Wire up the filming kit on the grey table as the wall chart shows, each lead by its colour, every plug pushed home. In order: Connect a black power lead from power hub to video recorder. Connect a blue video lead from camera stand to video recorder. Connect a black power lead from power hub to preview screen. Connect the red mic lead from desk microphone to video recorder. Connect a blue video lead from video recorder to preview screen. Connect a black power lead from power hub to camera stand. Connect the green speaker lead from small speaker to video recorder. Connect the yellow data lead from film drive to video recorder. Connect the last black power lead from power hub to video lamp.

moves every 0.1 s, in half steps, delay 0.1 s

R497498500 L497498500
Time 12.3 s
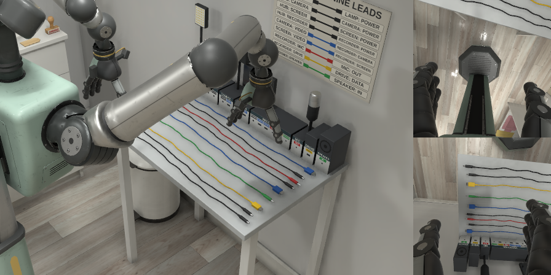C537 R538716554500600500422500562126t500425645i523574647m500574647r477574647e503628488 L432713579499600501578501437126t500576645i523426647m500426647r477426647e374626625

R496494499 L497496500
R496486499e501488506 L496488499e502490501
R496474499e502476504 L496476499e502476501
R497462500e502464504 L496464499e502464501
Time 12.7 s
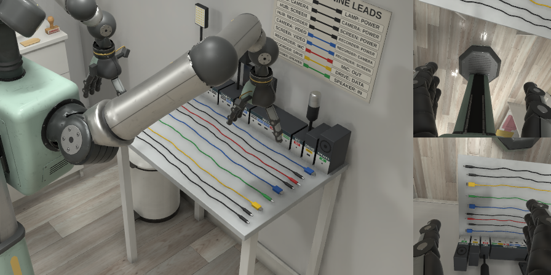C537 R538713555500600500422500562126t500425645i523574647m500574647r477574647e503625488 L432710580499600501578501437126t500576645i523426647m500426647r477426647e374623625

R497454498e501458506 L496454499e500458500
R497446498e498454506 L498446499e498454499
R497446500e498454506 L498448499e500456497
R497450500e498456506 L496452499e500458500
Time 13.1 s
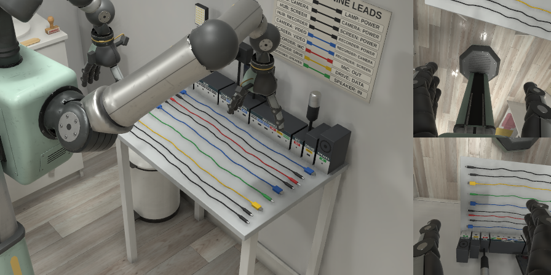C537 R538702554500600500422500562126t500425645i523574647m500574647r477574647e503615488 L432699579499600501578501438126t500576645i523426647m500426647r477426647e373613625

R497454500e501458506 L496456499e500460500
R496460499e501462506 L497460500e502462501
R497460498e501462506 L498460499e503462500
R498460499e501462506 L497462498e502462501
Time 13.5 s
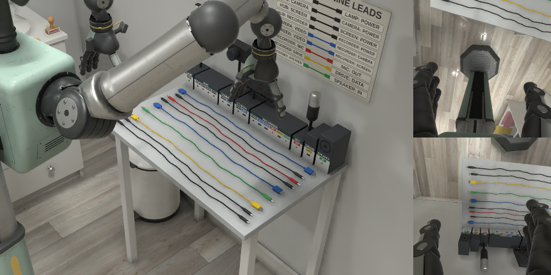C537 R538693554500600500422500562126t500425645i523574647m500574647r477574647e503606488 L432690580499600501578501438126t500576645i523426647m500426647r477426647e373605625

R497458500e501462506 L496460499e502462501
R496458499e501460506 L497458500e502460501
R496458499e502460504 L497458500e502460501
R496456499e501460506 L496458499e502460501
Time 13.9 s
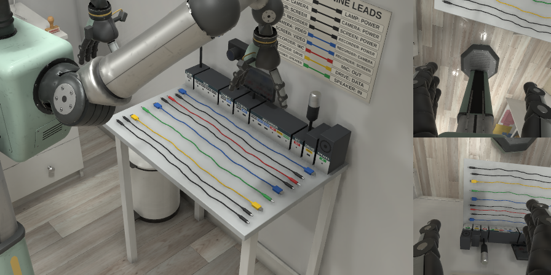C537 R538684554500600500422500562126t500425645i523574647m500574647r477574647e503597488 L432681580499600501578501437126t500576645i523426647m500426647r477426647e373596625

R496456499e501460506 L496458499e502460501
R498458499e501460506 L496458499e502460501
R498458499e501460506 L496458499e502460501
R496460499e501462506 L497462498e502462501
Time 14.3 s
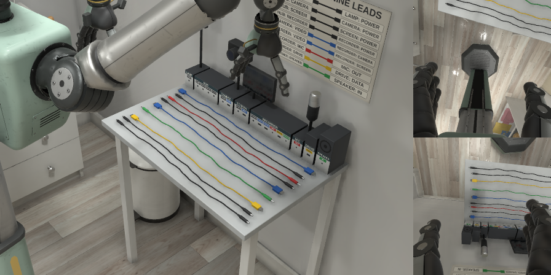C537 R538675554500600500422500562126t500425645i523574647m500574647r477574647e503588488 L432672580499600501578501438126t500576645i523426647m500426647r477426647e373587625

R496468499e504466505 L498470499e506466502
R496482499e505478506 L497482500e505478503
hold
hold
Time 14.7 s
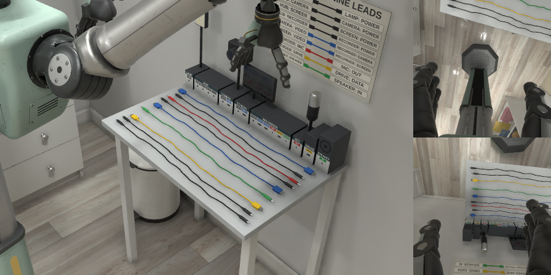C537 R538671554500600500422500562126t500425645i523574647m500574647r477574647e504583488 L432668579499600501578501437126t500576645i523426647m500426647r477426647e374581625

hold
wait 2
Li500499500r500499500
Li500493497r500493497
Li500486493r500486493
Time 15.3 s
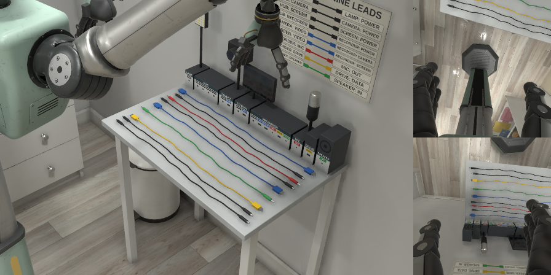C537 R538671554500600500422500562126t500425645i523574647m500574647r477574647e503583488 L432668579499600501578501437126t500576645i523425646m500426647r477425646e374582625

Li500482490r500482490
Li500479486r500479486
Li500484489r500484489
Li500490492r500490492
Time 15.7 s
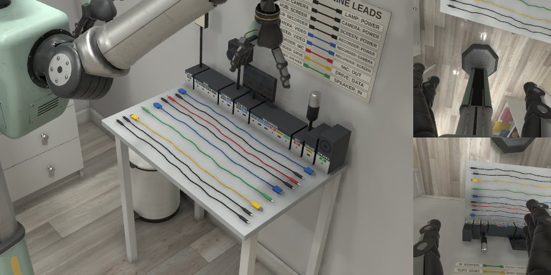C537 R538671554500600500422500562126t500425645i523574647m500574647r477574647e503583488 L432668580499600501578501437126t500576645i523405635m500426647r477405635e374582625

Li500495496r500495496
hold
Ri500501499r500501499
Ri500508497r500508497
Ri500517492r500517492
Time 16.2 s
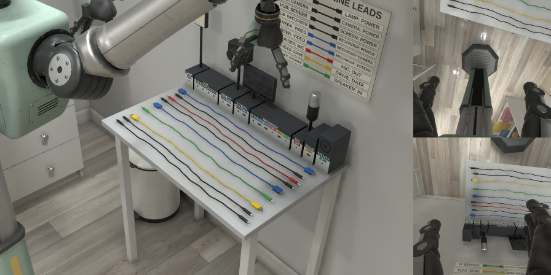C537 R538671554500600500422500562126t500425645i523574646m500574647r477574646e503583488 L432668580499600501578501437126t500576645i523398629m500426647r477398629e374582625

Ri500524486r500524486
Ri500519487r500519487
Ri500514489r500514489
hold
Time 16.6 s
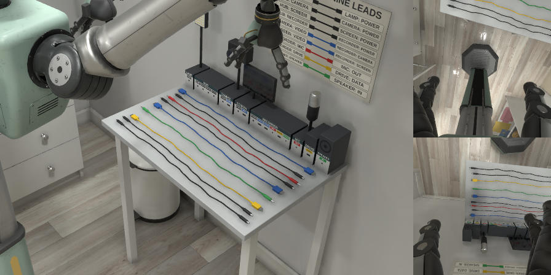C537 R538671554500600500422500562126t500424645i523597634m500574647r477597634e503583488 L432668580499600501578501437126t500576645i523398629m500426647r477398629e374582625

hold
hold
R497498500500508500500t500503500m500498500 L487504505500480500500t500497500m500503500e487490498
R497498500500518500500t500506500m500494500 L477512511499456502500t500494500m500506500e478492504
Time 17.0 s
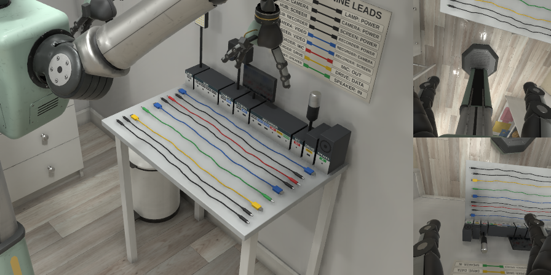C537 R538671554500600500422500563126t500424645i523602629m500574647r477602629e504583488 L432668580499600501579501439126t500575645i523398629m500426647r477398629e373581625

R496498499500526500500t500509500m500491500 L467522518496434502500t500491500m500509500e478514524
R496500499500532500500t500511500m500489500 L461534526496416502500t500490500m500510500e479534539
R496502499500536500500t500510500m500489500 L470540532496408502500t500490500m500511500e480542542
R496502499498538499500t500508500m500489500 L483542537496406502500t500492500m500511500e479526527
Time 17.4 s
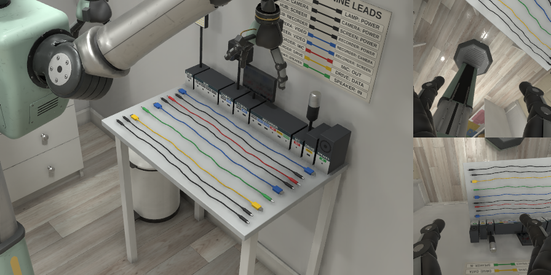C537 R538671554500600500437500578111t500435645i523602629m500563647r477602629e505585488 L425674584498600498599501489111t500566645i523398629m500437647r477398629e368586632

R498502499500538497500t500506499m500489499 L491546540496406502500t500493500m500511500e478522524
R497502498501538498500t500506499m500489499 L494548543494406501500t500494500m500511500e478536531
R496502499500536500500t500506499m500489499 L495554545494408501500t500494499m500511499e478550538
R496500499500536500500t500507500m500489496 L492562553496406499500t500493499m500511495e477558540
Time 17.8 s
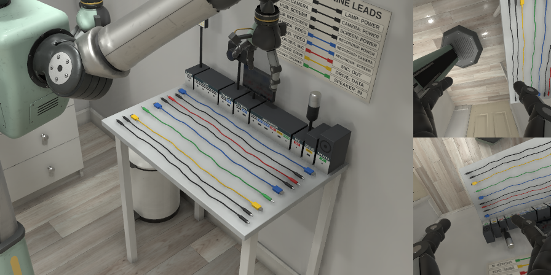C537 R538673554500600500462500593090t500442645i523602629m500550646r477602629e506586487 L424685594500600493582504557091t500558646i523398629m500450647r477398629e362594638

R497502500500536500500t500508500m500489491 L488570555497406498500t500492499m500512491e472560539
R496502499500536500500t500509500m500489487e501500506 L485578556497406498500t500492500m500511487e469564537
R496502499500528500500t500510498m500489488e493492510 L480584555498406496500t500491498m500511488e467568533
R496500499500520500500t500509494m500490492 L474590553498406496500t500491495m500510492e463570530
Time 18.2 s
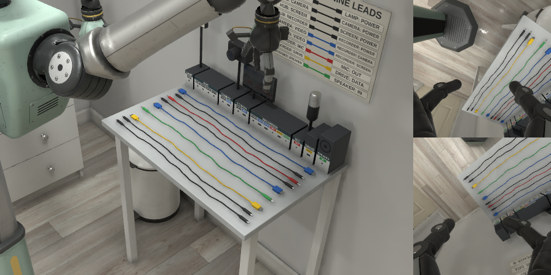C537 R538673555500600500488500599067t500450645i523602629m500535636r477602629e506586487 L423701606507600493525505597068t500550645i523398629m500465636r477398629e356607646

R497498498500512500500t500509492m500490497 L465596549498406496500t500490491m500510496e460580528
Rt500509489m500491499 L460600545501406496500t500491489m500509499e457586526
Rt500510488m500490500 L450604538502406497500t500490488m500510500e459584520
Rt500510491m500495500 L442604530503408495500t500490491e462576512
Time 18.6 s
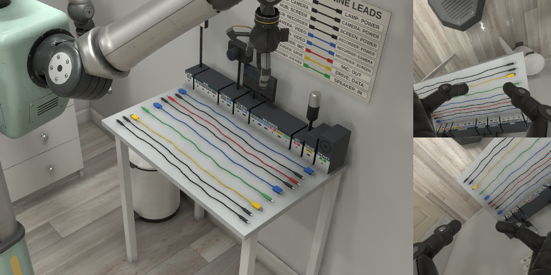C537 R538674554500600500496500600047t500461638i523602629m500525631r477602629e506586487 L417720615512599498463507593047t500539638i523398629m500475631r477398629e349621651

Rt500509495m500495500 L432594516503408495500t500491495m500505500e465570507
Rt500507499m500495500 L422584503503406495500t500493499m500505500e464564506
Rt500506500 L415568491503406495500t500494500e470552498
Rt500507501 L410556482503406495500t500493501
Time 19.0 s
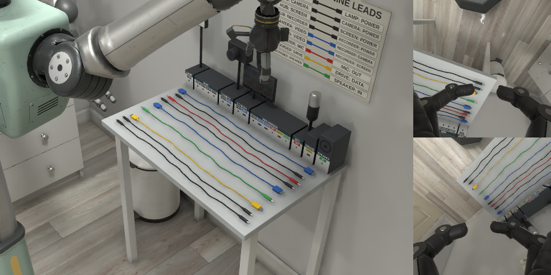C537 R538673555500600500495500600028t500472629i523602629m500517631r477602629e506586487 L401743620512599510408508538027t500528629i523398629m500483631r477398629e339639653

L410542478504406498500t500494500
Rt500505500 L412534479506406499500t500495500
Rt500504500 L427538489506406499500t500495500e507534497
Rt500504500 L440550501504410501500t500495500e510534497
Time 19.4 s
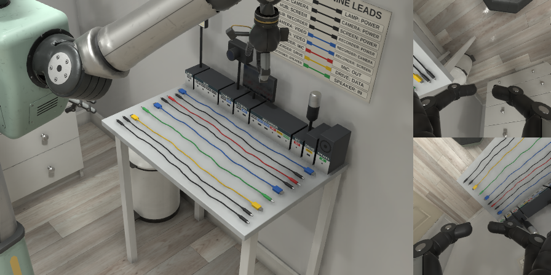C537 R538673554500600500495500600020t500478630i523602629m500515631r477602629e506586488 L382752616504598519405510469020t500522629i523398629m500485631r477398629e337648652

Rt500505500 L459552510504426501500t500500499e507532497
Rt500503498i500499501m500494497r500499501 L475544511503446500500t500497498i500502502m500506497r500502502
Rt500501499i500501500m500500499r500501500 L488522506502472501500t500499500i500500499m500500499r500500499
Rt500502499m500501500 L494506501500490500500t500498499i500501500m500502499r500501500
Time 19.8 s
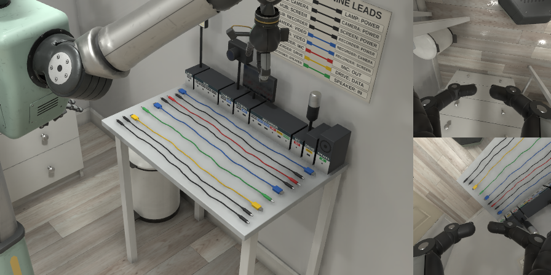C537 R538674555500600500495500600013t500482629i523602630m500513630r477602630e506586488 L374763619493598521432511428015t500519629i523398630m500487630r477398630e337654651

R497498498t500501500 Lt500498500i500500499m500497501r500500499
hold
Li500498498r500498498
hold
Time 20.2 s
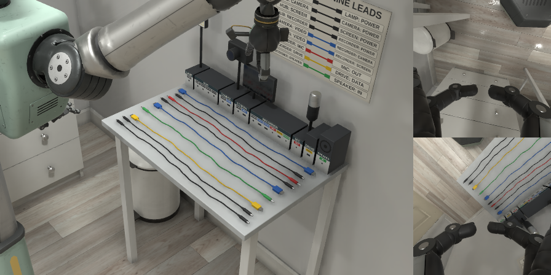C537 R538673555500600500495500600015t500483629i523603629m500515630r477603629e506586488 L374763619493598520433511426015t500517629i523403634m500485630r477403634e337654651

R497498498 L498498499
Li500495495r500495495
hold
R497498498
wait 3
R500498493501502498500
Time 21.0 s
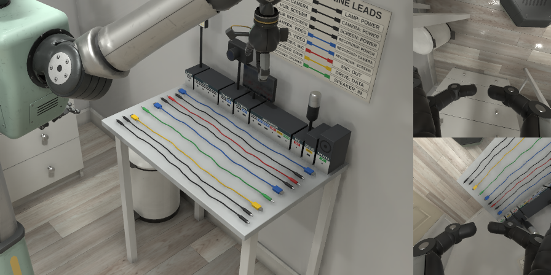C537 R537673554500600500495500600015t500483629i523603629m500515630r477603629e506586487 L374763619493598520433511426014t500517629i523402633m500485630r477402633e337653651

R507498483500506497500
R515500472500508497500
R520502462500512497500e497500480
R525506451501518496500e496498475
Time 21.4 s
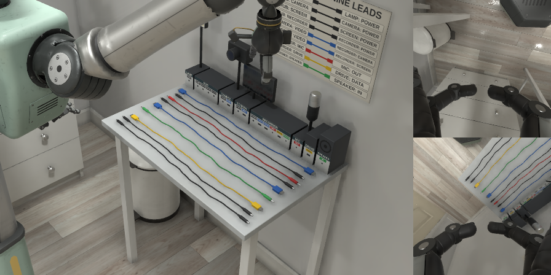C537 R541674549502600500502500600015t500483629i523603629m500515630r477603629e506587483 L374763619493598520433511426014t500517629i523402633m500485630r477402633e337654651

R526508443501520496500e497504466
R528512434501524496500e500510458
R527516424499526494500e498512454
R527522418499528494500e499516450
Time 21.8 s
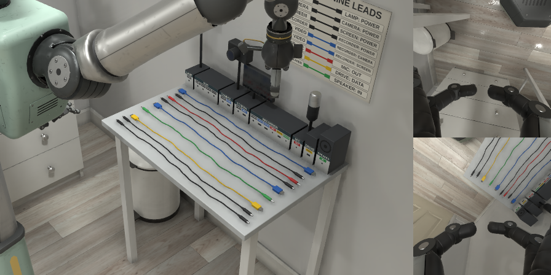C537 R547677535505600500519499598015t500483629i523603629m500515630r477603629e505588473 L374763619493598520433511426014t500517629i523402633m500485630r477402633e337653651

R522532415500530497500e498522447
R514540414501532498500e498528444
R506550413500532500500e497536442
R496560416500532503500e497542442
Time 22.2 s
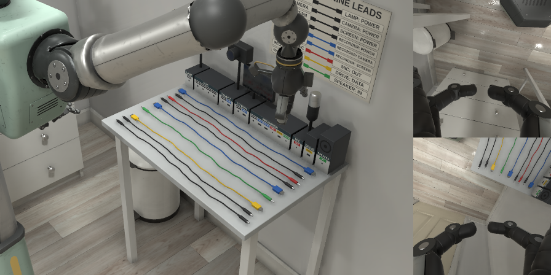C537 R551686516506600499542498591015t500483629i523603629m500515630r477603629e504595459 L374763619493598520433511426014t500517629i523402633m500485630r477402633e337653651

R486570424500532503500e498548444
R476580434499532504500
R467588442498530506500
R459594451497528505500e502564462
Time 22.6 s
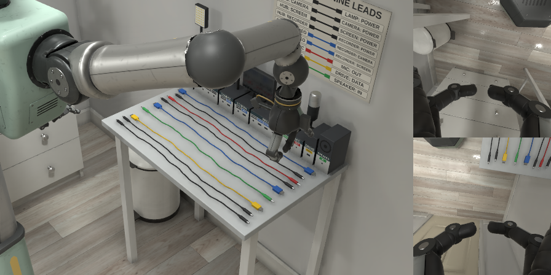C537 R547704501502600498562500578015t500483629i523603629m500515630r477603629e503607447 L374763619493598520433511426014t500517629i523402633m500485630r477402633e337653651

R451596458495526504500e503568468
R443598469495522504500e504568473
R437598482495520504500e509574487
R430594494495516504500e510578493
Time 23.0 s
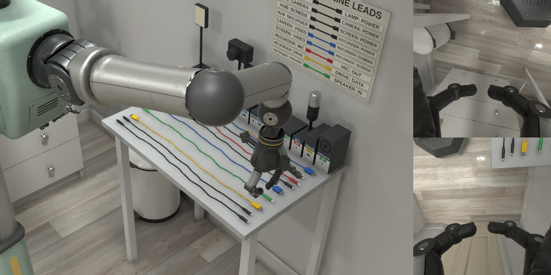C537 R536726495498600495575505565015t500483629i523603629m500515630r477603629e504622441 L374763619493598520433511426014t500517629i523402633m500485630r477402633e337653651

R424592507495512504500e511582498
R421586517495510504500e515574510
R419578523494508501500e516568519
R417570530e517568522
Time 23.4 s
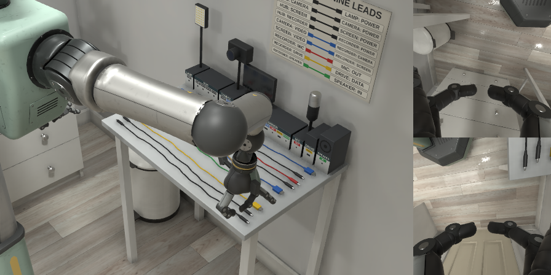C537 R519746498494599491580510559015t500483629i523603629m500515630r477603629e507638443 L374763619493598520433511426014t500517629i523402633m500485630r477402633e337653651

R420558533498500499500e515564528
R423550536497498498500e519556538
R429542538498496496500e520548544
R433534536499494494500e518542547
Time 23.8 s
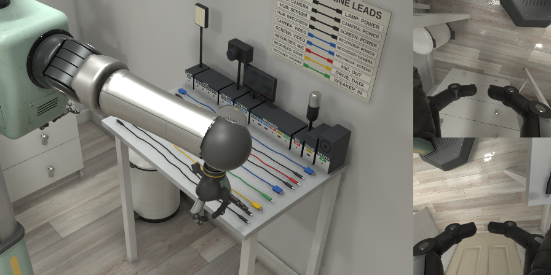C537 R503757506496599490580509560015t500483629i523603629m500515630r477603629e511650450 L374763619493598520433511426014t500517629i523402633m500485630r477402633e337654651

R438528532500494493500e517536549
R446520528501492491500e516528550
R453516525501492491500e516524550
R460510521501492491500e516514553
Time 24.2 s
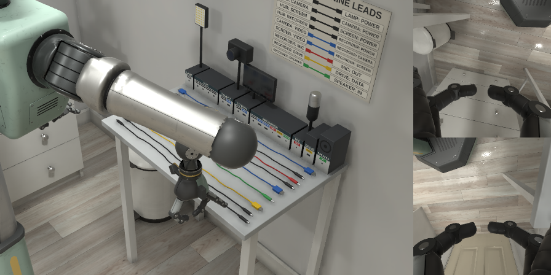C537 R492763513503599490577504564015t500483629i523603629m500515630r477603629e514656461 L374763619493598520433511426014t500517629i523402633m500485630r477402633e337653651

R467506518500490490500e516514553
R475502514501490488500e513510547
R477500511503492490500e513502544
R484498508503494490500e511498543
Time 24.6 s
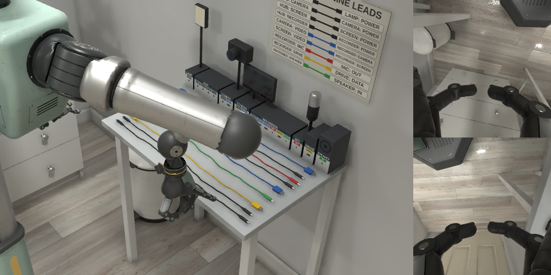C537 R486764516511599491572498569015t500483629i523603629m500515630r477603629e517658471 L374763619493598520433511426014t500517629i523402633m500485630r477402633e337653651

R488498506501494491500e509500539
R490498503503494492500e507496532
R493496503503494492500e507494527
R496494502502494494500
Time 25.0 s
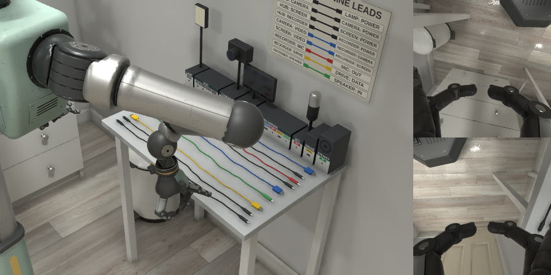C537 R485763518518598494569492572015t500483629i523603629m500515630r477603629e519657478 L374763619493598520433511426014t500517629i523402633m500485630r477402633e337654651

R497496500501496496500e503496520
R497498500501498496500e504498518
Re503498512
hold
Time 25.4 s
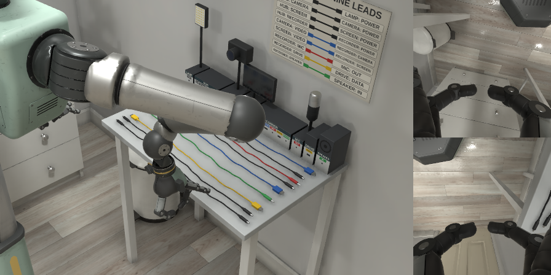C537 R484763518521598495567490573015t500483629i523603629m500515630r477603629e519657481 L374763619493598520433511426014t500517629i523402633m500485630r477402633e337653651

hold
hold
B504499499
B513496496
B524492493
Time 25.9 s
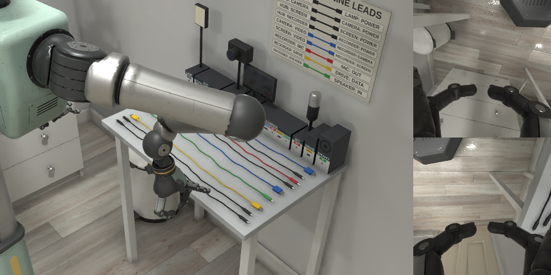C537 R485763518521598495567489573015t500483629i523603629m500515630r477603629e521657482 L375763619494598520433511427014t500517629i523402633m500485630r477402633e339653653

B534488491
R508502503 B543486489
B548484487
B551483486
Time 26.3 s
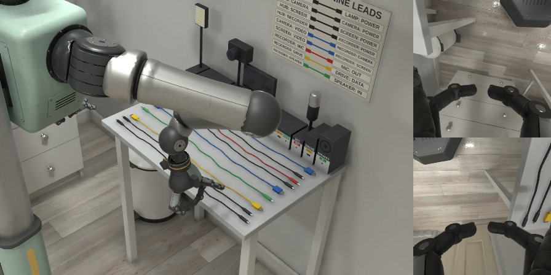C537 R500763525521598494569490571015t500483629i523603629m500515630r477603629e536656487 L392763629494598521431511429014t500517629i523402633m500485630r477402633e360653664

B552483486
B550484486
B545485487
B539487489
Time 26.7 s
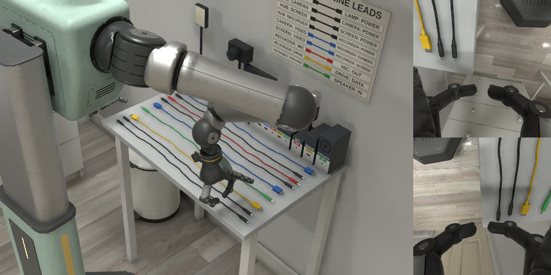C537 R520763532520598493573490568015t500483629i523603629m500515630r477603629e554656493 L417763641495598521428511432014t500517629i523402633m500485630r477402633e385653677

B531490491
B521493494
B511496497
hold
